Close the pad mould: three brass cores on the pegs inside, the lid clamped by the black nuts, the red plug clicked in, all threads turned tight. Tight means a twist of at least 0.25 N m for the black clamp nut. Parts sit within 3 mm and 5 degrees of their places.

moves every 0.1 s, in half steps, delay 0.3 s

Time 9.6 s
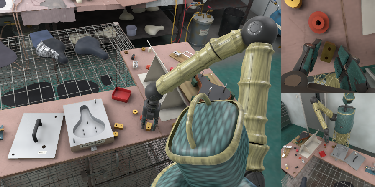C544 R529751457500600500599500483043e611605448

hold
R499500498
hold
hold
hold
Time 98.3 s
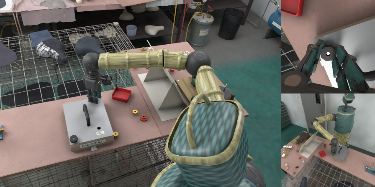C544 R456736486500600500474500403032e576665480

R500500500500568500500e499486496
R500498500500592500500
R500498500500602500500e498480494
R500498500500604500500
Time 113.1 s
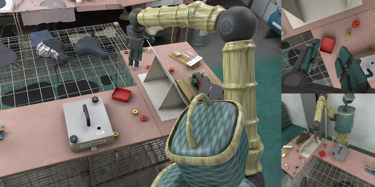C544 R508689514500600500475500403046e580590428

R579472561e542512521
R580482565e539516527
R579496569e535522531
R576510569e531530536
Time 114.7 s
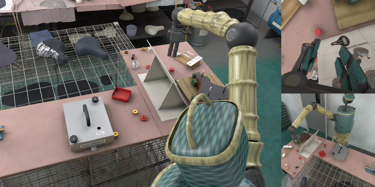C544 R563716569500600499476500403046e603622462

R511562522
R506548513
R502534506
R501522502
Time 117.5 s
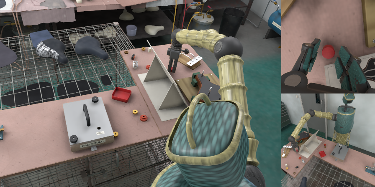C544 R567749578500600500477500403046e601642474

hold
hold
R497486497
R496462493
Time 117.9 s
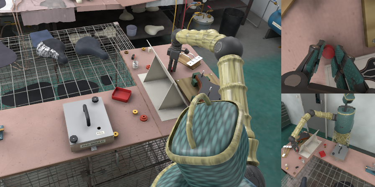C544 R567749578500600500477500403027e601642474

R493434482
R487414469
R480404459e511432461
R476402452e513430457
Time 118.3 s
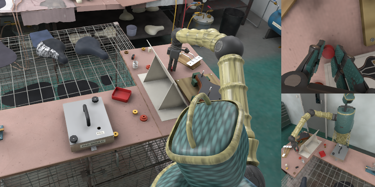C544 R567744577500600500477500403027e602637471

R477404449e507430454
R475406447500498500500e506434452
R471406446e505436451
R473408444e503440452
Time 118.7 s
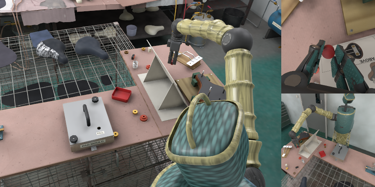C544 R563724568500600500477500403027e604621462

R471408443e502442451
R470412441e502446451
R470414438497498500500
R465418435
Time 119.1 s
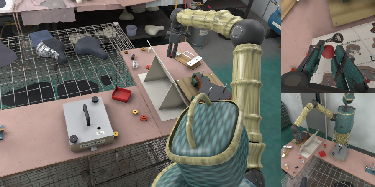C544 R557704557500600501478501402027e605607450

R460426429
R453436424e497454444
R448446418e497458444
R445460415498498501500e490462445
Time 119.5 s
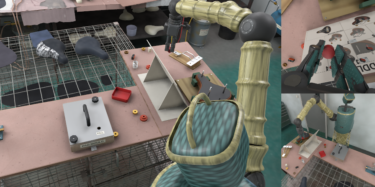C544 R551686543500600500479500402027e604596438

R441476414e485464447
R437492412e481468450
R437506412e478474456
R435518413500498500500e474478461
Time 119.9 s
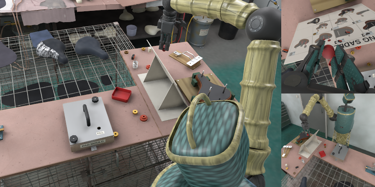C544 R539675525500600500480500402027e602587426

R436528418e471482467
R437538422e466486474
R437546425e465490478
R439550426e462494480
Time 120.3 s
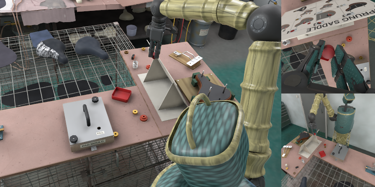C544 R527677508500600501480501402027e598582418

R439550426498498501500e457496481
R439550426e456496483
R437552425e453498483
R440552428e450500482
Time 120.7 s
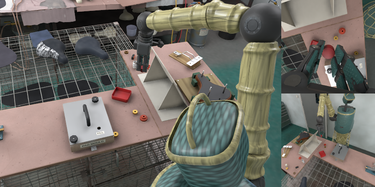C544 R513687492500600501480501402027e590580412

R438550429e449502484
R437550428498498501500e446504483
R436548426e445506482
R436546426e443508480
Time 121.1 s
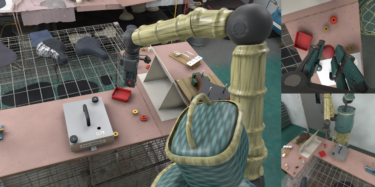C544 R500698476500600500481500402027e579579408

R434544427e440510480
R431544427500498500500e438512480
R434544433e439514482
R440544441e442518485
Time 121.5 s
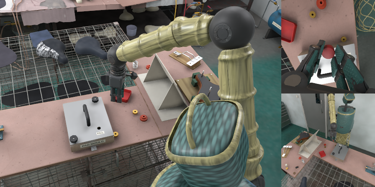C544 R486709460500600500482500402027e565580404

R455546457
R471548472
R484542488
R495532494
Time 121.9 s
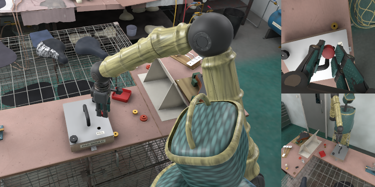C544 R470720444501600500483500401027e548585399

R499520498
hold
hold
hold
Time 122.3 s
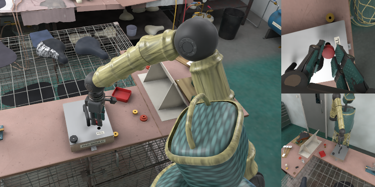C544 R467729441500600500483500401027e543588400

hold
hold
hold
R501500502
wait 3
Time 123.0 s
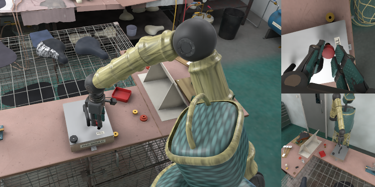C544 R467729441500600500483500401027e543588400

R502512499
R501524502
R501526502e492510515
R500520500
R500516500
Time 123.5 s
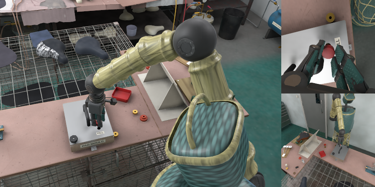C544 R468731441500600500483500401027e542589401

R499514498
R499512498
R502510499
R502506499
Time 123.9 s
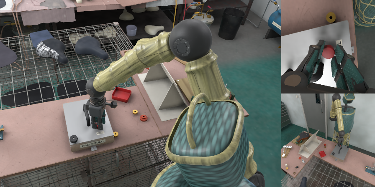C544 R468735442500600500483500401027e541590403

R500506500
hold
hold
R500510500
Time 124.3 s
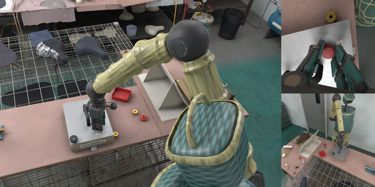C544 R467737442500600500483500401027e540591403

R500514500
R502518499
R502522499
hold
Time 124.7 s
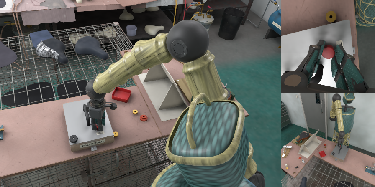C544 R467737442500600500483500401027e539591403

hold
R502514499
R502506499
R502502499
R502498499
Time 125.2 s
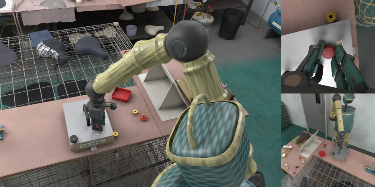C544 R467737442500600500483500401027e539591403

hold
R502496499
hold
hold
R502496499501500502514
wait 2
R500500500502500499500
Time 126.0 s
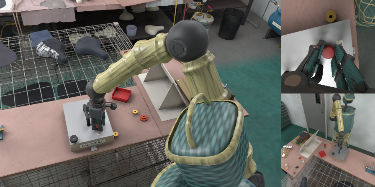C544 R467737442500600499483499401027e539591403

R500490500
R500466500e520486496
R500438500
R500416500
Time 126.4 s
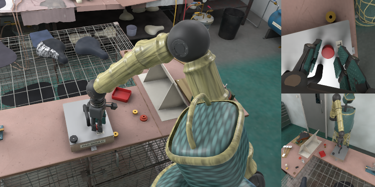C544 R468737442500600500483500401041e540591402

R500410500
R500416500e542474482
R502438499
R500460500
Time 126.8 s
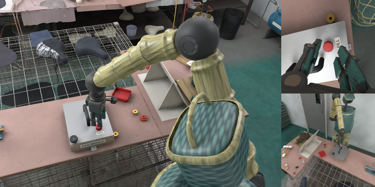C544 R467722442500600500483500401041e548584397

R499478498
R499492498
R500498500
hold
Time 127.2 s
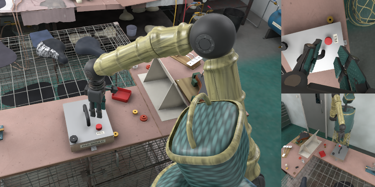C544 R468710442500600500483500401041e553581395

hold
hold
hold
hold
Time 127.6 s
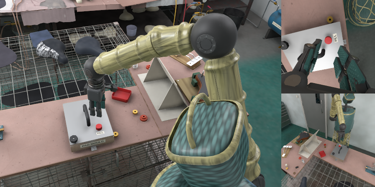C544 R468709442500600500483500401041e553581394

hold
R500500500
hold
hold
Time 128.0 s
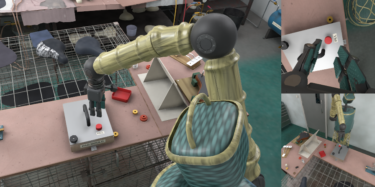C544 R468709442500600500483500401041e553581395

hold
hold
